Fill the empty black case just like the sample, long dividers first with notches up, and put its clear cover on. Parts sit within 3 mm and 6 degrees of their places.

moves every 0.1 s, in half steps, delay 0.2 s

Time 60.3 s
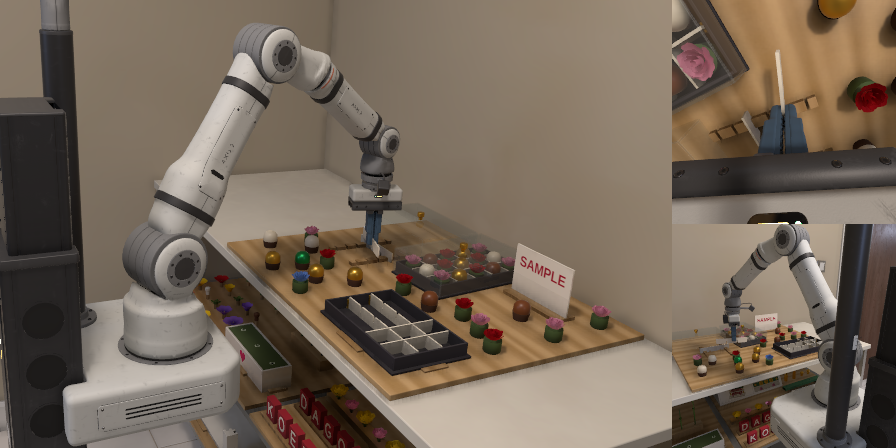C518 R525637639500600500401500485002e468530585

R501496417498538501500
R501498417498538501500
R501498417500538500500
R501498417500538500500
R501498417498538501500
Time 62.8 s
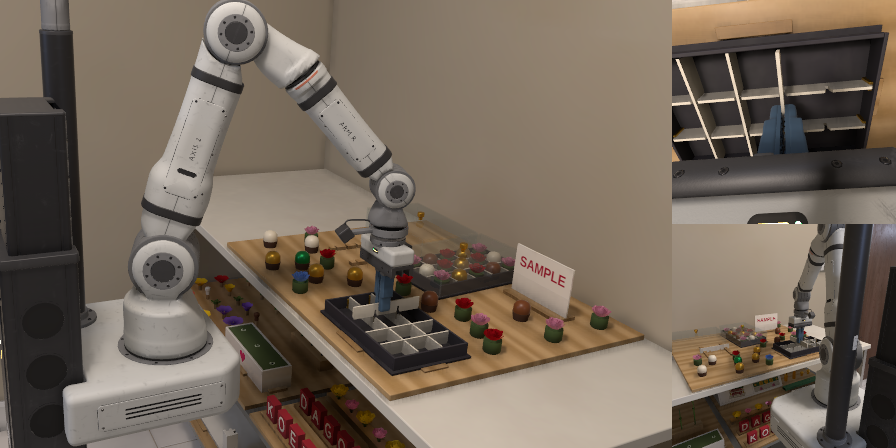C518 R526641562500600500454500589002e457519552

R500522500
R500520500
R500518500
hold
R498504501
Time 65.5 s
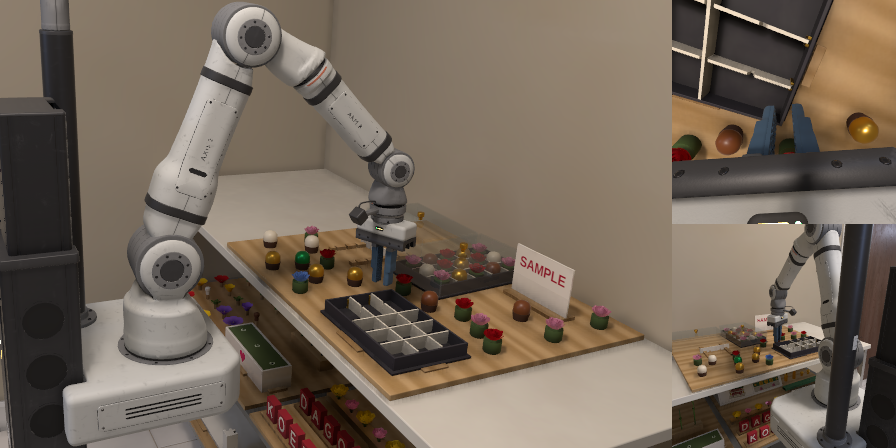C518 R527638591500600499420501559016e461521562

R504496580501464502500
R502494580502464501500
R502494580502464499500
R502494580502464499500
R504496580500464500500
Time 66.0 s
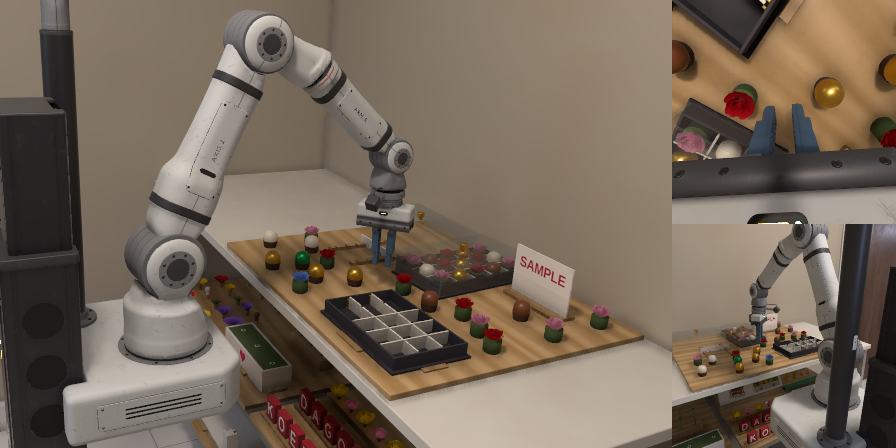C518 R528637613500600500404500529016e465525572

R504496580500464500500
R502494580502464499500
R504494578502464499500
R504494578500464500500
R504496580500464500500
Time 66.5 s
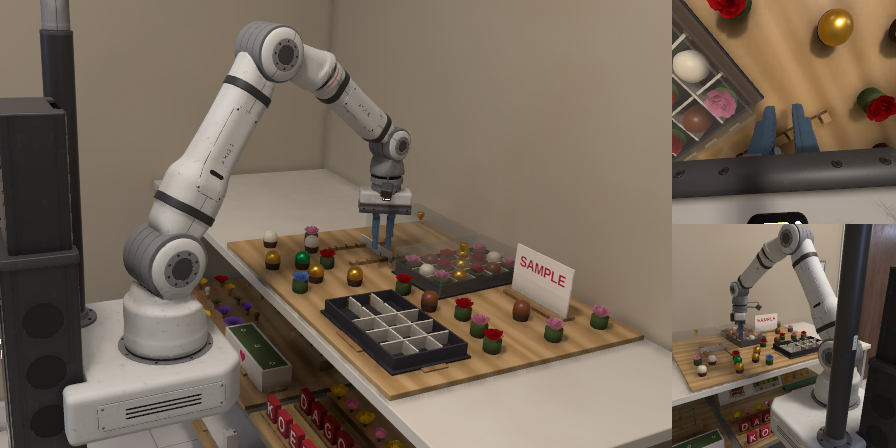C518 R529636635500600500400500495016e469530582

R502498578500466500500
R503502574502468499500
R503510561502472499500
R502520541500480500500
R500520523500490500500
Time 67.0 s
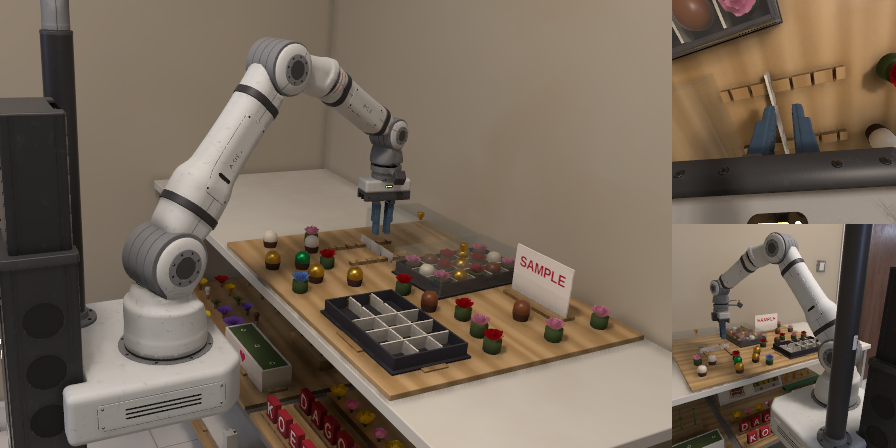C518 R530635654500600499406500465016e473538594

R500510508
R500502500502500499500
hold
R500500500
R500508500
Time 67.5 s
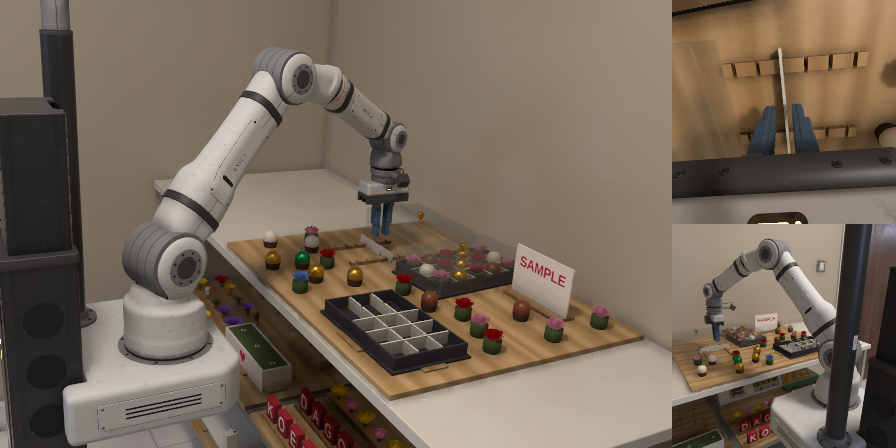C518 R531639662500600500411500454016e475541599

R498522501
R498532501
R498532501
R500526500
R500522500
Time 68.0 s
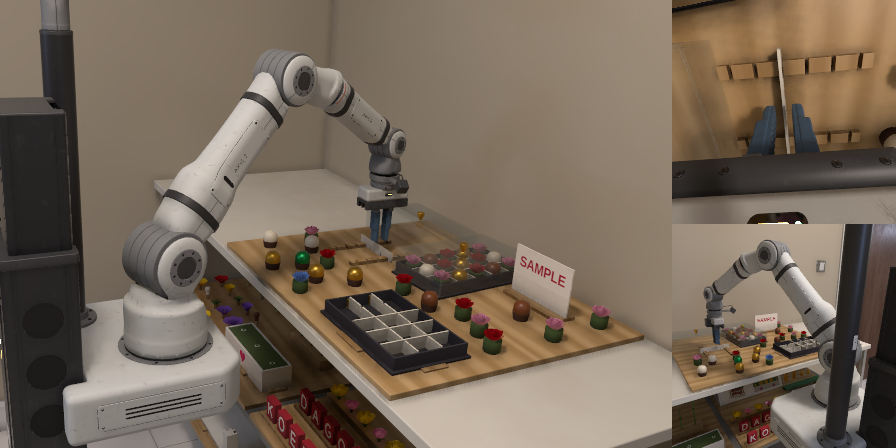C518 R531643662500600500411500454016e476543600

R500518500
hold
hold
hold
hold
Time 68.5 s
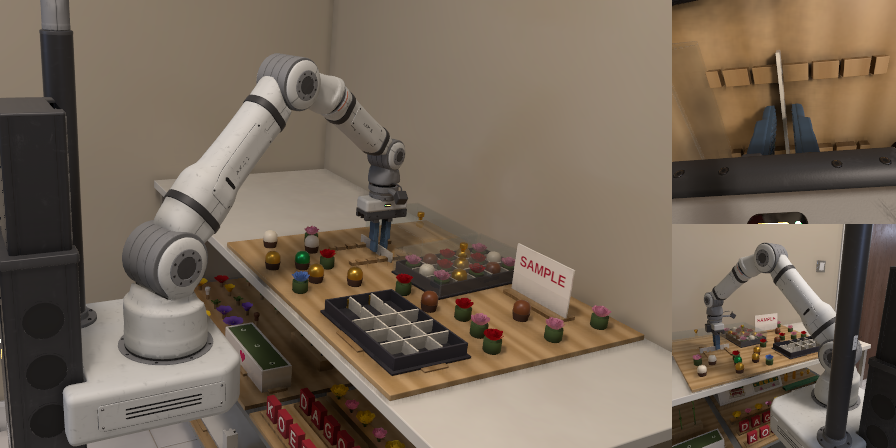C518 R531648662500600500411500454016e477544601

R500500500500500500484
hold
hold
R500498500
R500496500
R500480500
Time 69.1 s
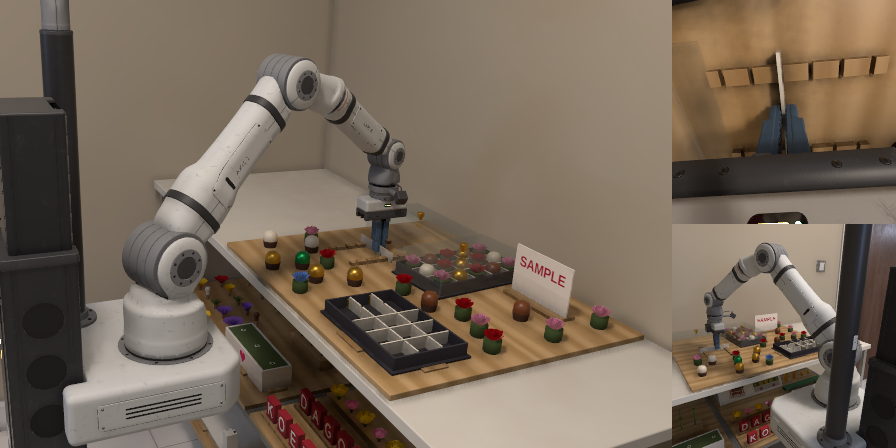C518 R531648662500600500411500454003e477544601

R499464496500502500500
R497460482500508500500
R495466466500516500500
R495472448500526500500
R493478434500534500500
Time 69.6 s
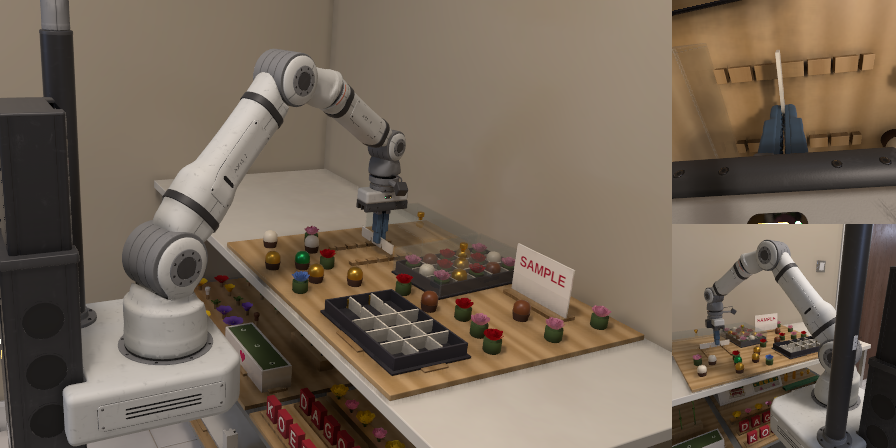C518 R530642661500600500410500456002e475542599

R491482426500538500500
R491486424498538501500
R491488424499538502500
R493492425501538502500
R493494423500538500500
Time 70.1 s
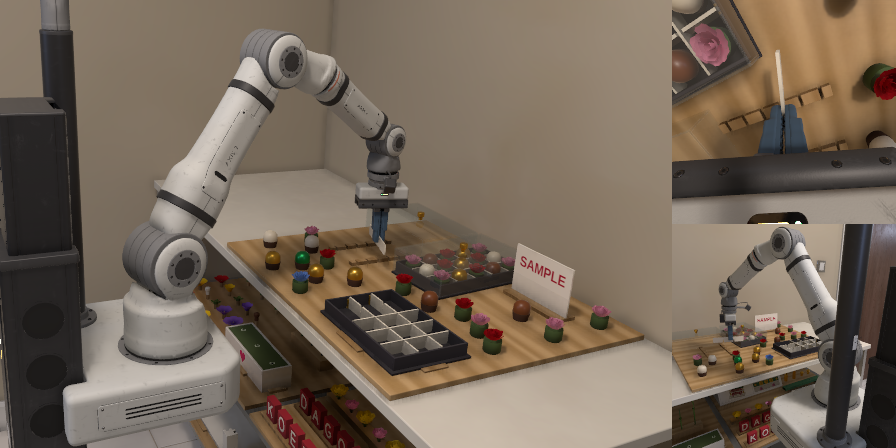C518 R528637643501600500401501486002e470532587

R491496424498538501500
R491498424498538501500
R493498423500538500500
R491498424500538500500
R491500424498538501500
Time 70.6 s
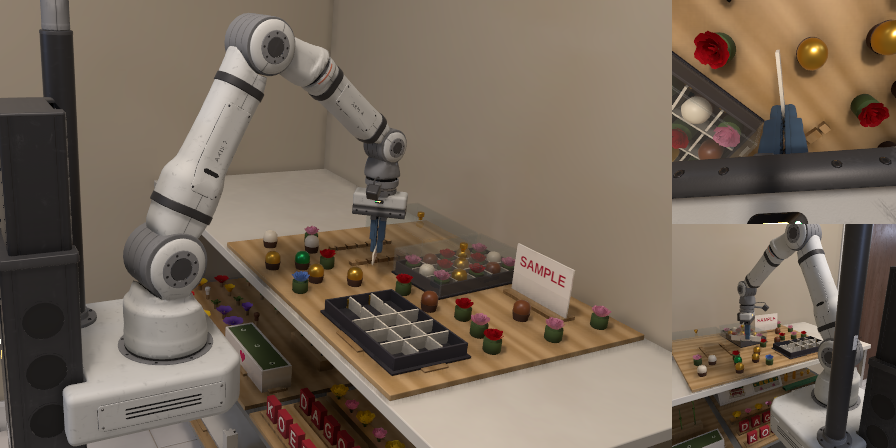C518 R526635623500600500402500522002e465525575

R493500425498538501500
R493500423500538500500
R491498424500538500500
R491498424498538501500
R491500424498538501500
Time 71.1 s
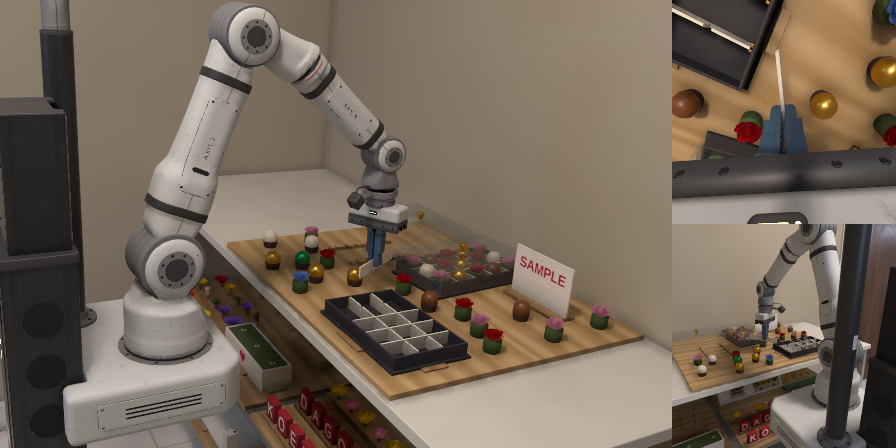C518 R523635602500600500417500555002e459521565

R493500423500538500500
R493502425500538500500
R493506432498534501500
R495514448498526501500
R495520464498518501500
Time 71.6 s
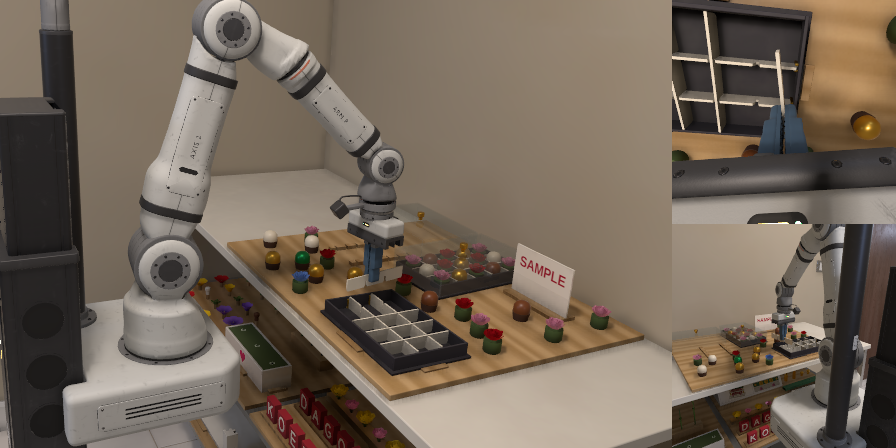C518 R521635581500600501442499581002e453518556

R497516482500510500500
hold
hold
hold
hold
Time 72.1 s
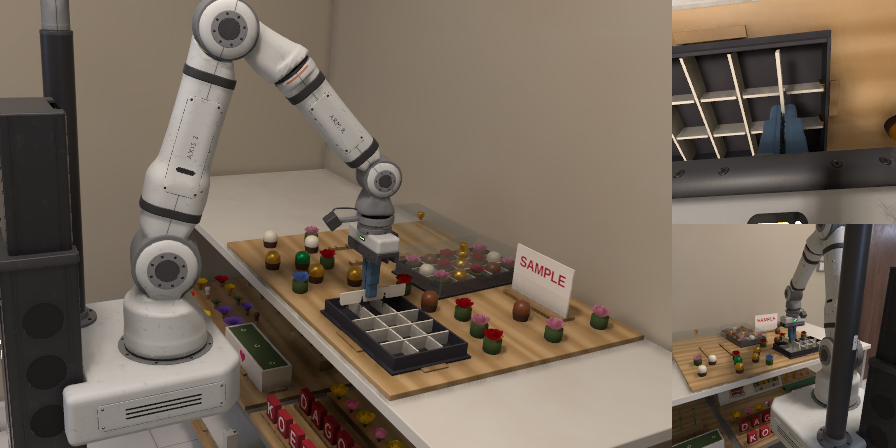C518 R520639573500600500455500589002e453518554

R502508499
R502516499
R502520499
R500518500
R498518501
R498520501
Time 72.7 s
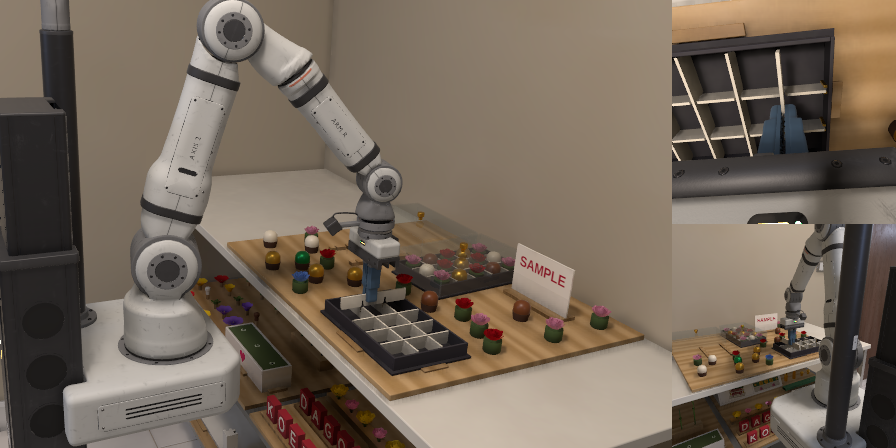C518 R520641573500600500454500589002e455519555

R500520500
R500518500
R500512500
hold
R500502500
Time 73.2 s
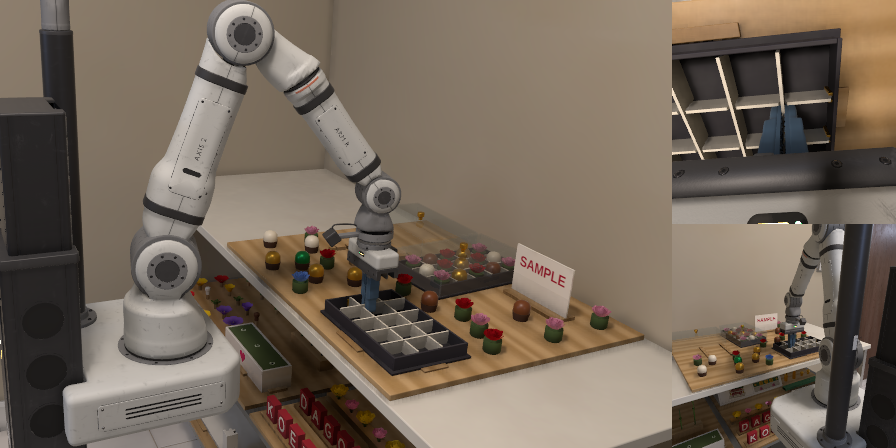C518 R520647573500600500454500589002e459520556

hold
R500502500500500500540
R500502500500500500540
R500502500500500500540
R500500500500500500537
hold
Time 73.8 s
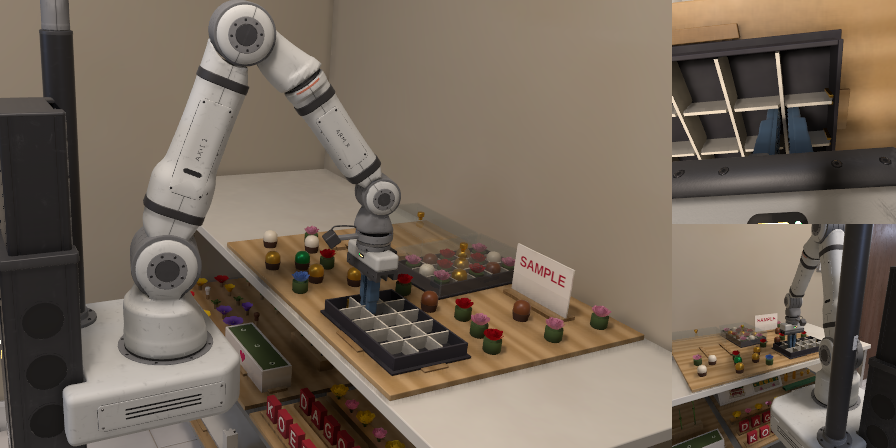C518 R520647573500600500454500589013e460520556

hold
hold
hold
R500496500
R500482500
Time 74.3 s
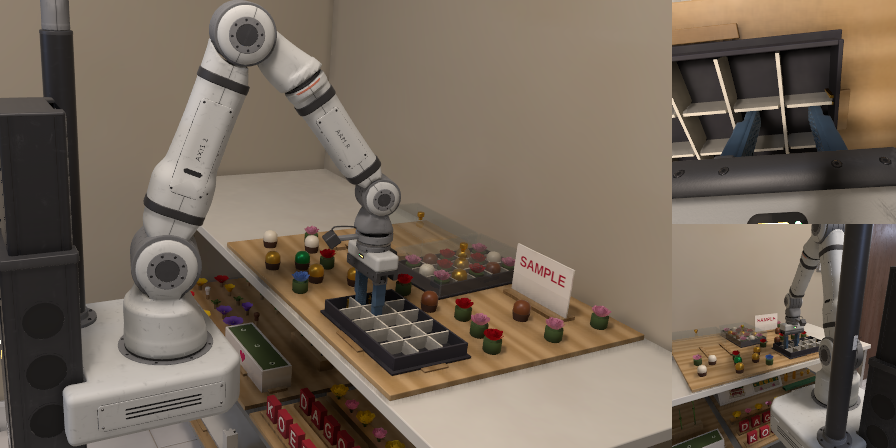C518 R520647573499600500454500589050e460520556

R500464500
R500440500
R500420500
R504410499
R512412499499500498500
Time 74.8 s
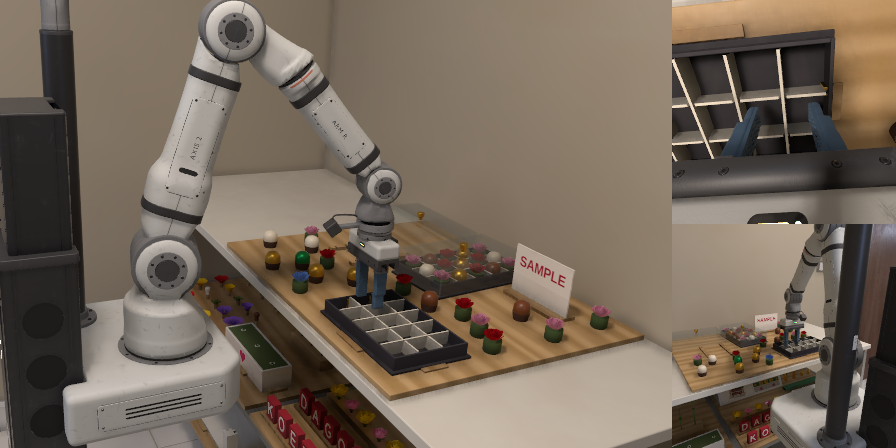C518 R520640573500600500454500589050e454518555

R538428503501502496500
R563448504501504496500
R588470504502506493500
R600486505502508491500
R606494504502508491500
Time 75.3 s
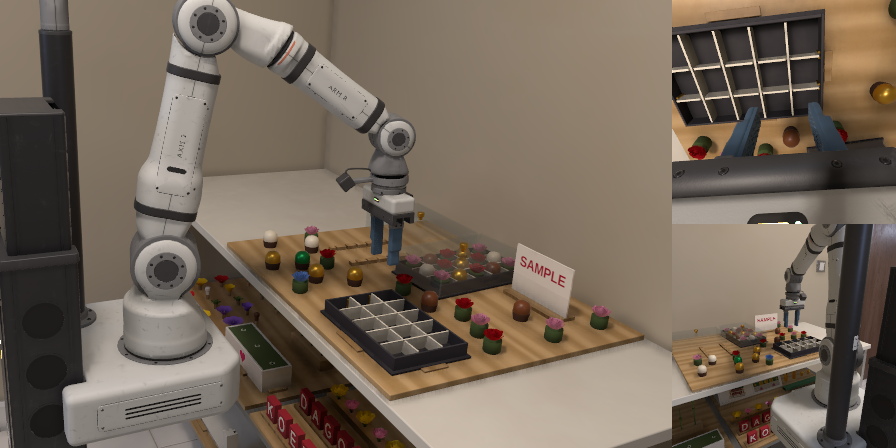C518 R528619573502600501456501590050e447517552

R609500505503506489500
R609500505503506489500
R607500505503508489500
R609500505503508489500
R609500505503508489500
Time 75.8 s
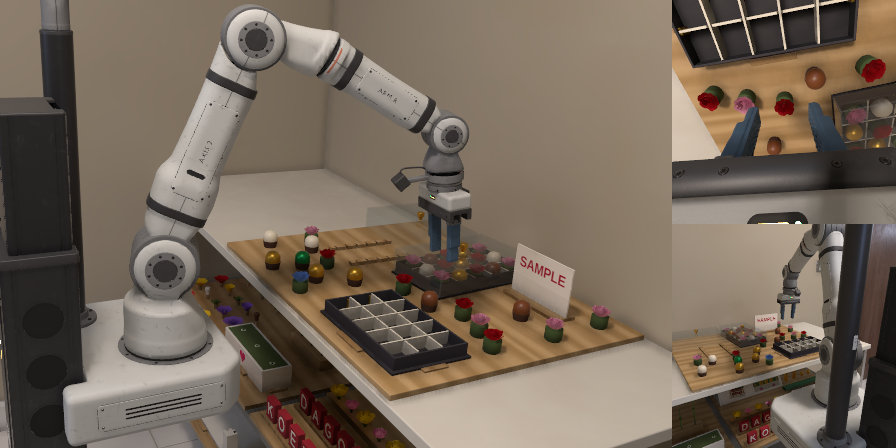C518 R556617574511599503462502592050e466522556

R607500505503508489500
R607500505503508489500
R609500505503506489500
R609500505503506489500
R609500505503508489500
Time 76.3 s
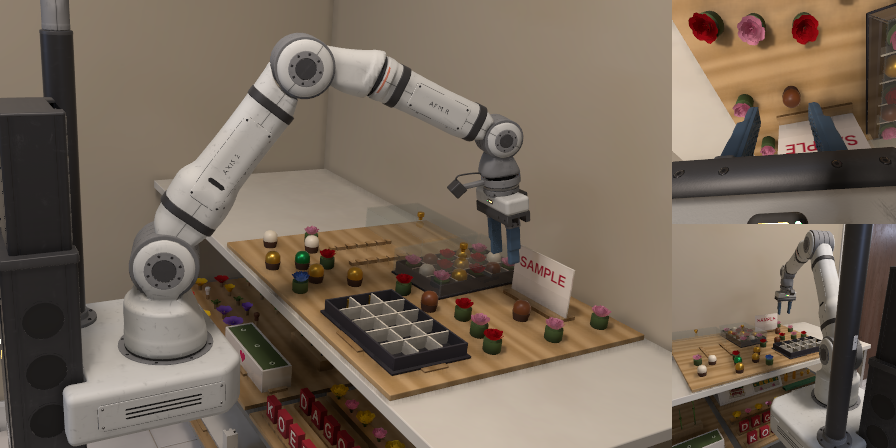C518 R585617576520598504469502595050e486533558

R607500505505508488500
R607504505506506490500
R604510504504506491500
R590522504504506491500
R569534503504504491500
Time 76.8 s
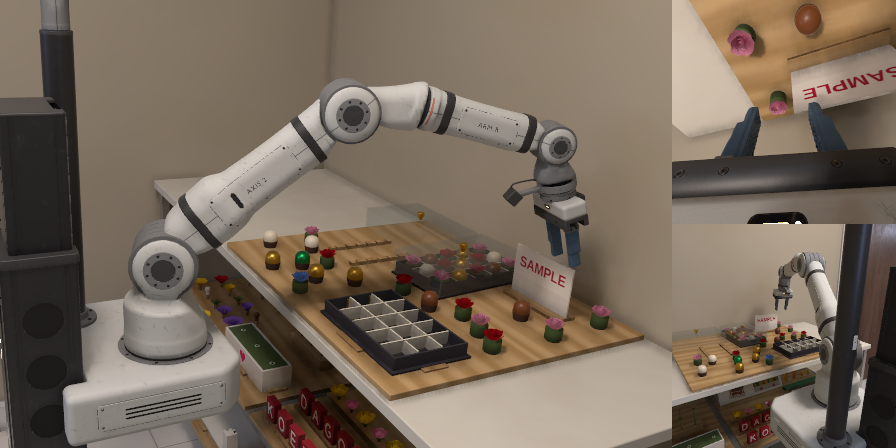C518 R615617577528596506475501597050e507552559

R540550502
R517562504501502498500
R509558504
R509546502
R506528500
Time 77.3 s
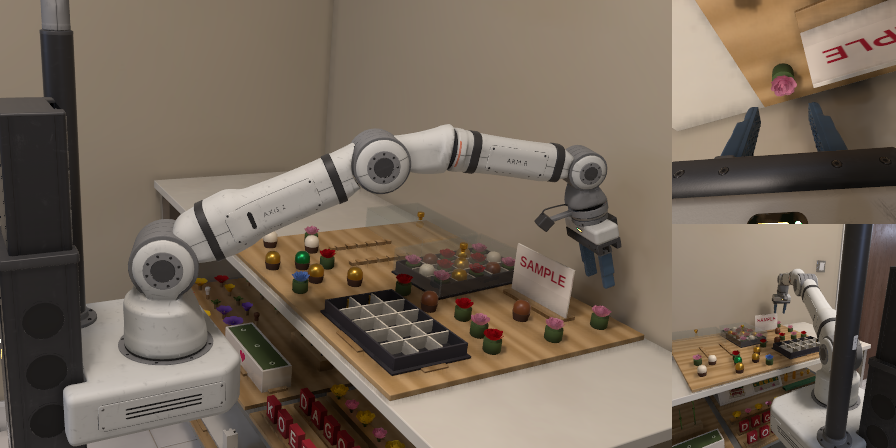C518 R630626577533594507478500598050e519571560

hold
hold
R498500501
hold
R502506499
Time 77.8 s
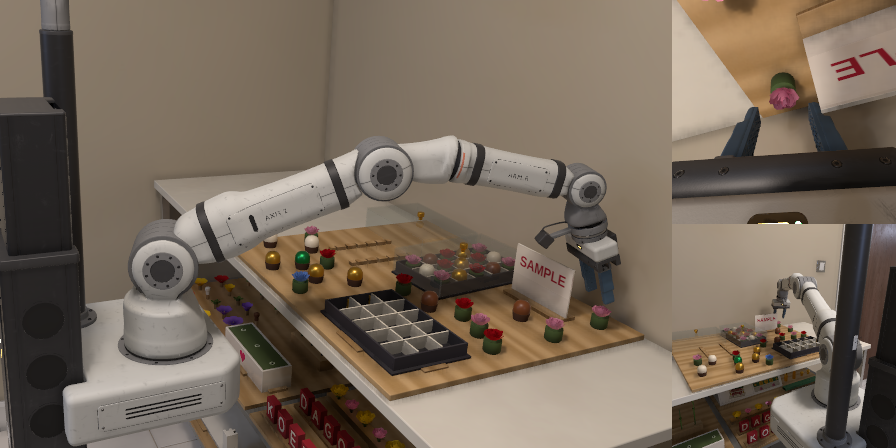C518 R631634578533594508479500598050e520573560

R508516500
R511526501
R511532503
R511528503
R511526501
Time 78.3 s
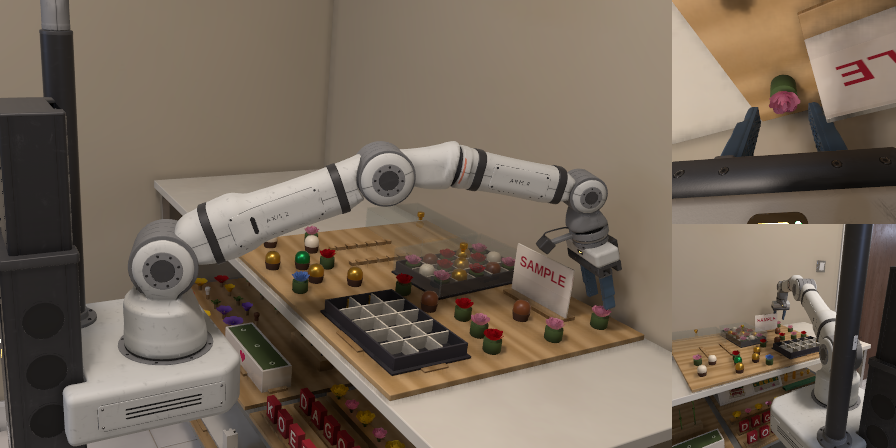C518 R632637578533594508479500598050e521576561

R506516500
hold
hold
hold
R500500500
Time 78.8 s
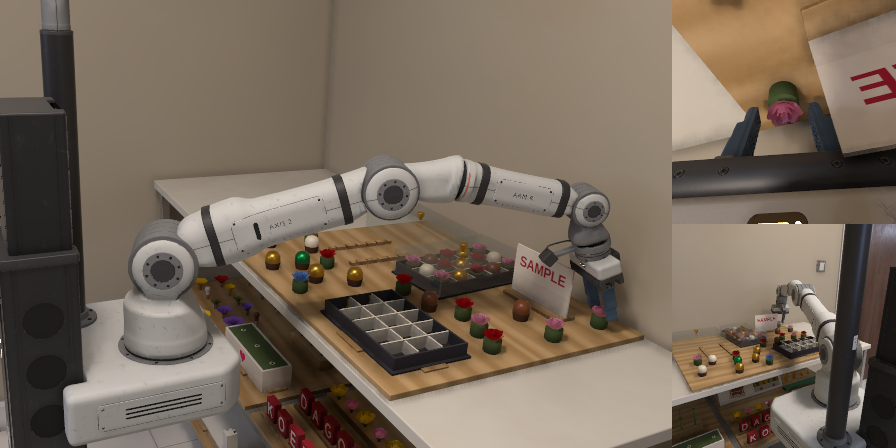C518 R635643578533594508479500598050e523582561

R500500500500500500482
hold
hold
hold
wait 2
R500490500500500500495
